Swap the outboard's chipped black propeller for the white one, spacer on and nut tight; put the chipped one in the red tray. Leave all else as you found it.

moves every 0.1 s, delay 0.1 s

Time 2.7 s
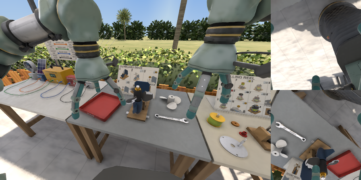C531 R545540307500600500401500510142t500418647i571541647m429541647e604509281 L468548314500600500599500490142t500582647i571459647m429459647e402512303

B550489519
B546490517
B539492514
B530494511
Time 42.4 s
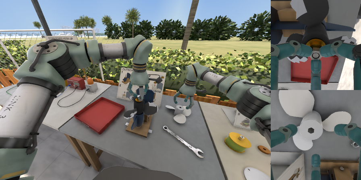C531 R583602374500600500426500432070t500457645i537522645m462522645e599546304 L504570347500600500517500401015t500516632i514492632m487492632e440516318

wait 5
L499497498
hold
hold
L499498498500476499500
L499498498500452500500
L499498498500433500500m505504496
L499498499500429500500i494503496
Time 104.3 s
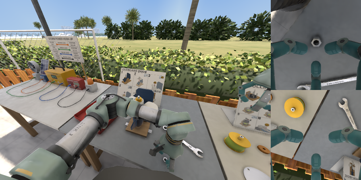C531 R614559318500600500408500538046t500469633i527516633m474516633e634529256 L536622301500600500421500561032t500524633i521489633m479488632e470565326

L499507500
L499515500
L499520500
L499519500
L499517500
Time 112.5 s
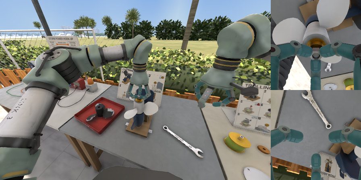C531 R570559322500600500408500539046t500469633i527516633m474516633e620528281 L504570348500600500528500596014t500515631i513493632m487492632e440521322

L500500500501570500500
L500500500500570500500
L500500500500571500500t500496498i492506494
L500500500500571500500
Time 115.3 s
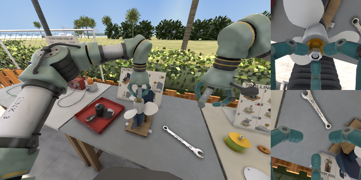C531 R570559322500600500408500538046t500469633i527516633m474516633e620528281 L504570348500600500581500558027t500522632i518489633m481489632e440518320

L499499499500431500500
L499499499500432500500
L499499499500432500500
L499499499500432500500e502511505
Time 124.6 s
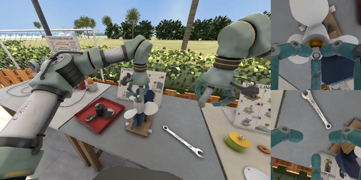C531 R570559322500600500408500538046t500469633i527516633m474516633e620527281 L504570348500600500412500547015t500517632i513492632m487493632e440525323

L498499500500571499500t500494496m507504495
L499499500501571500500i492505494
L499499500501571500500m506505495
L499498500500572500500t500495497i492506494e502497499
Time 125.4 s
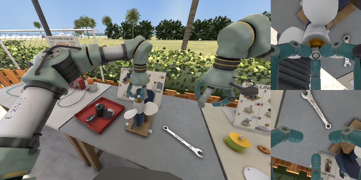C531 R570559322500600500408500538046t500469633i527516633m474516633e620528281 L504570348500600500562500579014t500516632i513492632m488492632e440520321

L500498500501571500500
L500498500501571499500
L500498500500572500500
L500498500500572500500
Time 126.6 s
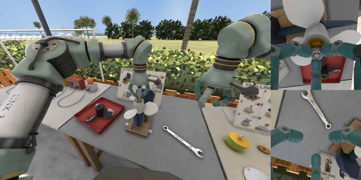C531 R570559322500600500408500538046t500469633i527516633m474516633e620528281 L504570348500600500489500401015t500517632i512493632m487493632e440514318

L499498498t500502500i502499500m498499500
Lt500503500i503498500m497498500
Lt500504500i504498500m497497500
L499499499
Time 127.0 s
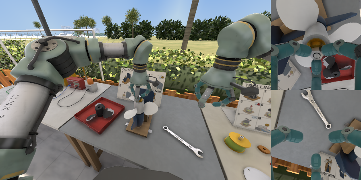C531 R570559322500600500408500538046t500469633i527516633m474516633e620528281 L504570348500600500477500403020t500520633i515491632m484492632e440514318

Li503498500
Lm499499500
Li502499500
L499499499500496499500
L499499499501476499500
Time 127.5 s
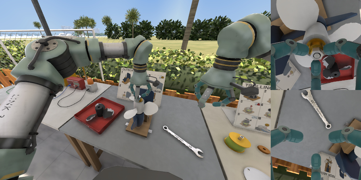C531 R570559322500600500408500538046t500469633i527516633m474516633e620528281 L504570348500600500477500403027t500522633i518489632m482490632e441514318

L498499499501452500500
L498499498500435500500e501507504
L499499498500430500500
L499499499500429500500
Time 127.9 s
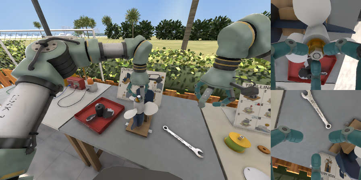C531 R570559322500600500408500538046t500469633i527516633m474516633e620528281 L504570348500600500533500406027t500522633i519489632m482489632e440514318

L499499499500429500500
L499499499500429500500
L499499498500429500500
L498499499500429500500
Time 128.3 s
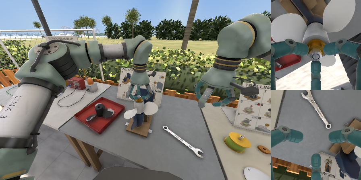C531 R570559322500600500408500538046t500469633i527516633m474516633e620528281 L504570348500600500593500464027t500522633i519489632m482489632e440516319

L498499499500429500500
L498499499500429500500
L499499498500428500500e501510505
L499498499500428500500
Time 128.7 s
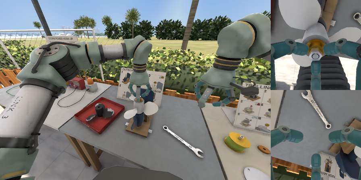C531 R570559322500600500408500538046t500469633i527516633m474516633e620528281 L504570348500600500588500548027t500522633i519489632m482489632e440517320

L499499499500429500500
L499499499500429500500
L499499498500429500500
L499498499500429501500
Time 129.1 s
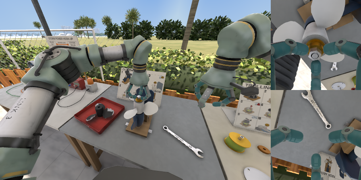C531 R570559322500600500408500538046t500469633i527516633m474516633e620528281 L504570348500600500519500598027t500522633i519489632m482489632e439520321

L499499499500429501500
L499499499500429500500
L499500499500428500500
L498499499500428500500e502513505
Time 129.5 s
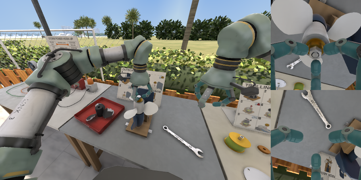C531 R570559322500600500408500538046t500469633i527516633m474516633e620528281 L504570348500600500437500578027t500522633i519489632m482489632e440522322

L498499499500429500500
L499499498500429500500m499500500
L499498498500433500500t500495500i497502500m503502500
L499499499500453500500i496502500m504502500
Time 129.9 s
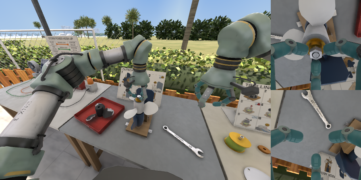C531 R570559322500600500408500538046t500469633i527516633m474516633e620527281 L504570348500600500400500502027t500522633i519489632m481489632e440526323

L499499499500476500500t500495500
Lt500496500i496502500m504502500
Lt500501500i496502500m504502500
Li496502500
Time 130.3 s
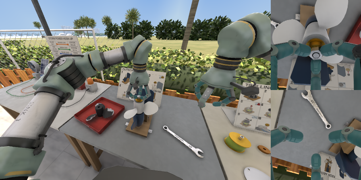C531 R570559322500600500408500538046t500469633i527516633m474516633e620527281 L504570348500600500404500471017t500517633i515491632m486492633e440528324

Lt500498498i498501498m502501498
Lt500495497i495503496m505503496
Lt500494497
Li495503497m506503497
Lm506503497
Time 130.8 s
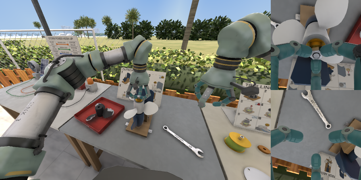C531 R570559322500600500408500538046t500469633i527516633m474516633e620527281 L504570348500600500404500471015t500517632i513492632m487493632e440528324

hold
hold
L499499499500524500500
L499499499500547500500
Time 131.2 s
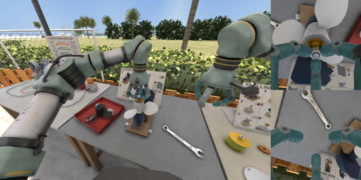C531 R570559322500600500408500538046t500469633i527516633m474516633e620527281 L504570348500600500404500472015t500517632i513492632m487493632e440528324

L499498499500565500500
L499498499500568500500t500495497i494504496m506503496
L499499499500569499500t500494497i493504495m507503495
L499499499500569499500i492505495m508504495
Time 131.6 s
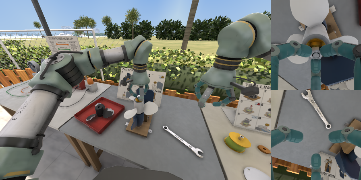C531 R570559322500600500408500538046t500469633i527516633m474516633e620527281 L504570348500600500411500545015t500516632i513492632m488493632e440525323

L499499499500569499500
L499498499501569500500e502496499
L499498500501569500500
L499499500500569500500i491504494
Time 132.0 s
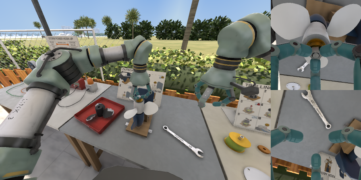C531 R570559322500600500408500538046t500469633i527516633m474516633e620528281 L504570348500600500474500597014t500516632i514492632m488492632e440522322

L499499500500569500500
L499499500500569499500
L499499500500569499500
L499499500500569499500
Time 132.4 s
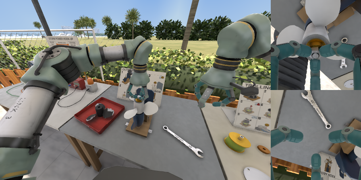C531 R570559322500600500408500538046t500469633i527516633m474516633e620528281 L504570348500600500555500583014t500515632i513491632m488492632e440520321

L499499500500569500500
L499498500501569500500
L499498500501569500500
L500498500500565499500
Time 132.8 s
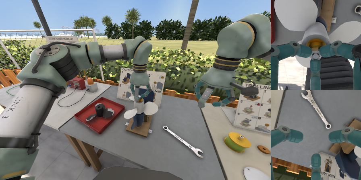C531 R570559322500600500408500538046t500469633i527516633m474516633e620528281 L504570348500600500599500514015t500515632i513491632m487492632e440517320

L500499500500546499500
hold
L500499499500507500500
Li494508495m512502493
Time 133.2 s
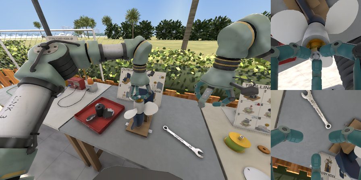C531 R570559322500600500408500538046t500469633i527516633m474516633e620528281 L504570348500600500593500464016t500516632i511489632m485493633e440516319

hold
Lt500496497i496506496m509502495
Lt500499499i499502499m503501499
Lt500501500i501500500m499500500
Lt500502500i502499500m498499500
L499499499t500504500i503498500m497498500
Lt500505500i504498500m497498500
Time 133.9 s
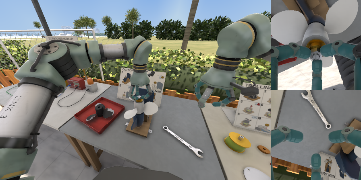C531 R570559322500600500408500538046t500469633i527516633m474516633e620528281 L504570348500600500593500464019t500517632i512489632m483493633e440516319

Lt500510500i510496500m492493499
Li510498500m494494499
Li508499501
hold
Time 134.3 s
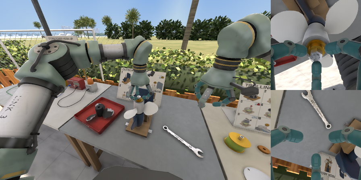C531 R570559322500600500408500539046t500469633i527516633m474516633e620528281 L504570348500600500593500464035t500526632i520486632m477488632e440516319

hold
hold
L499497498
L499488498
L499479498
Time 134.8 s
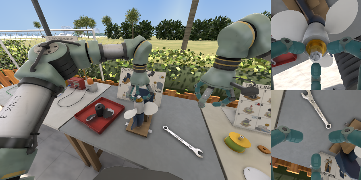C531 R570559322500600500408500538046t500469633i527516633m474516633e620528281 L504570348500600500593500464040t500528632i524486633m475486632e440516319

L500472498
L500473498
L500480499
L499490499
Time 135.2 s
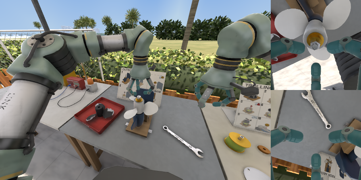C531 R570559322500600500408500538046t500469633i527516633m474516633e620528281 L505561348500600500593500464040t500528632i524486633m475486632e441511317

hold
hold
R497506502500490500500
R495514505500478500500
R493524509500464500500
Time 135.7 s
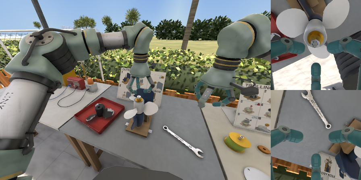C531 R570560322500600500407500536046t500469633i527516633m474516633e620528281 L505560348500600500593500464040t500528632i524486633m475486632e442510316

R492530512500456500500
R491535513500450500500
R490537514500446500500
R489538514501444500500
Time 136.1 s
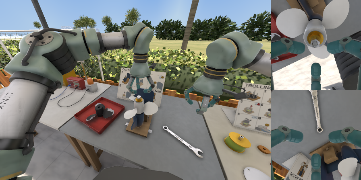C531 R567570327500600500401500487046t500469633i527516633m474516633e619532284 L505560348500600500593500464040t500528632i524486633m475486632e442510316

R489538514501444500500
R489538514501444500500
R490539515500444500500
R490539515500443500500
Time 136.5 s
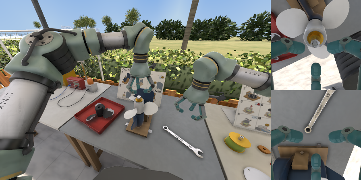C531 R564584332500600500431500427046t500469633i527516633m474516633e617537288 L505560348500600500593500464040t500528632i524486633m475486632e442510316

R490539515501443500500
R489538514501443500500
R490537514501444500500
R490536514501447500500
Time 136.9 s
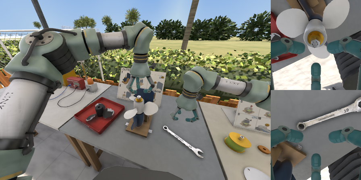C531 R561598338500600500494500400046t500469633i527516633m474516633e614542292 L505560348500600500593500464040t500528632i524486633m475486632e442510316

R491533513501451500500
R492528511500459500500
R494521508500467500500
R496512504501480500500
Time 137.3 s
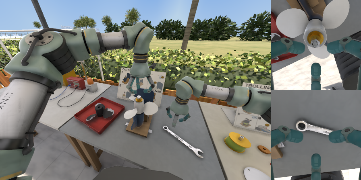C531 R558611343500600500553500415046t500469633i527516633m474516633e611547297 L505560348500600500593500464040t500528632i524486633m475486632e442510316

R498505501
R499500500501498500500
hold
hold
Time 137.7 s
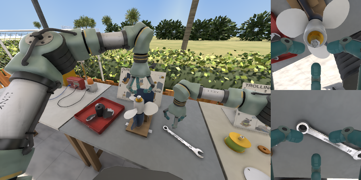C531 R557615344500600500567500426046t500469633i527516633m474516633e610548298 L505560347500600500593500464040t500528632i524486633m475486632e442510316

R492509499
R485520500
R481528500
R482528501
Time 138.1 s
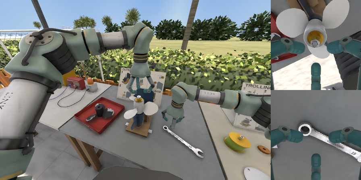C531 R554619344500600500567500426046t500469633i527516633m474516633e608550299 L505560348500600500593500464040t500528632i524486633m475486632e442510316

R487525500
R491521500
R496519499
R498517499
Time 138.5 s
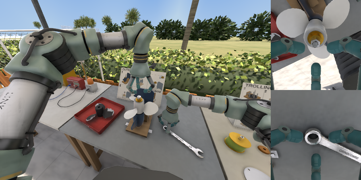C531 R550628345500600500567500426046t500469633i527516633m474516633e605556302 L505560347500600500593500464040t500528632i524486633m475486632e442510316

R500512499
hold
hold
hold
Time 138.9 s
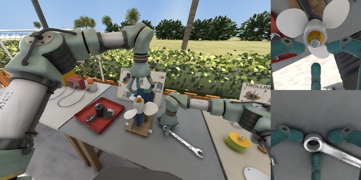C531 R550632345500600500567500426046t500469633i527516633m474516633e604559302 L505560347500600500593500464040t500528632i524486633m475486632e442510316

Rt500503500i497498500m503498500
Rt500504500i496497500m504497500
Ri496497500m504497500
Rt500506500i496497500m504497500
Ri496498500m504497500
Rt500500499i496498500m504498500
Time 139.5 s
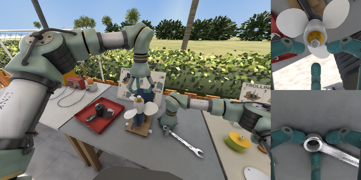C531 R550632345500600500567500426036t500473633i523513633m478513633e604559302 L505560348500600500593500464040t500528632i524486633m475486632e442510316

Ri496498500m505498500
Ri496498500m501500500
Rt500499500i496497500m499500500
Rt500505499i495497497m506497497
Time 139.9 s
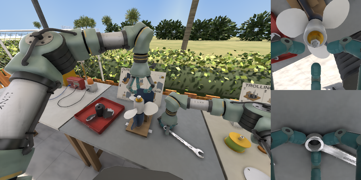C531 R550632345500600500567500426030t500473632i518510633m481511633e604559302 L505560348500600500593500464040t500528632i524486633m475486632e442510316

Rt500512494i486492489m516491489
Rt500514493i485492488m518490487
Rt500513493i484491488m518490487
Rt500514492i483490486m519489485
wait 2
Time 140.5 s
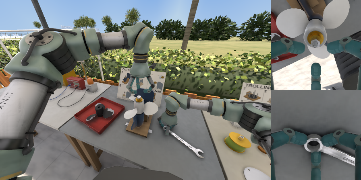C531 R550632345500600500567500426026t500476632i516509632m482510632e604559302 L505560347500600500593500464040t500528632i524486633m475486632e442510316

R499494499
R499490499
R499483499t500514492i482490486m520488484
R499478499i482490485
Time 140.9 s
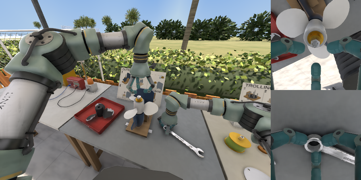C531 R550631345500600501567500426026t500476631i516509632m483511632e604559302 L505560347500600500593500464040t500528632i524486633m475486632e442510315

R499472499t500515491i481489484m521487483
R499472499t500517490i479488481m523486480
R499479498t500519488i477487479m525485477
hold
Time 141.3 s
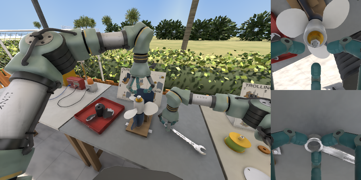C531 R550623345500600501567501426025t500476631i516509632m483511632e605554302 L505560347500600500593500464040t500528632i524486633m475486632e442510316

R500496499499500499500
hold
hold
R509487498 L499495499500489500500t500503500i503499500m498498500
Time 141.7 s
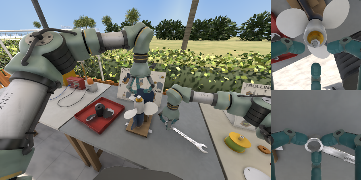C531 R550621345500600500567500426025t500477631i516509632m483511632e605552302 L505560348500600500593500464040t500528632i524486633m475486632e442510316

R518475499499503500500 L499491499500477500500
R522460503500513500500 L499489498501463500500
R517453507500525500500 L499490498501454500500
R510448511500535499500 L499492498500448500500
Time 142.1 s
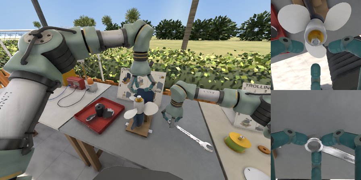C531 R555614345500600500563500423025t500477631i516509632m483511632e608548299 L505558348500600500599500486045t500531632i526485633m474484632e443509315

R505447513499540499500 L498492499500446500500e504504502
R502447515499542499500 L498492499500445500500
R502447515499542499500 L498492499500445500500
R502447515500542499500 L499492499500445500500
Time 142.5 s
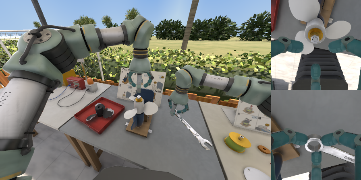C531 R558596350500600500523500403025t500477632i516509632m483511632e606539298 L504555348500600500587500549046t500531632i526485633m473484632e443509315

R502447514500542500500 L500492498500445500500
R503447514500543500500i476488478 L499492498500445500500
R503448514500542500500 L499492499500445500500
R502452515499542499500 L499492499500445500500
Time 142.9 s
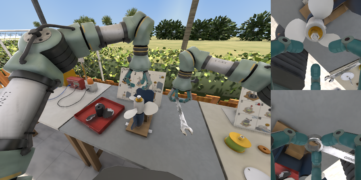C531 R559578355500600500471500404025t500477632i516509632m483511632e601529299 L505553347500600500538500593046t500531632i526485633m473484632e443509315

R502458515499542499500 L499492499500445500500
R502466514499542499500 L499492498500445500500
R503473514500542500500 L498492499500445500500
R503483513500541500500 L499492499500448500500
